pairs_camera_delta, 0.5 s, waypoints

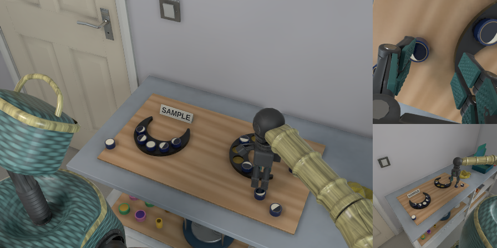R 237 163 1281, 4 71 70, 28 -68 68, 60. Camera 1090, -4 -72 -69

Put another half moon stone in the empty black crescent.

position x=+37 y=+70 z=-56 rotation rx=-0.9 ry=-3.9 rz=-3.8
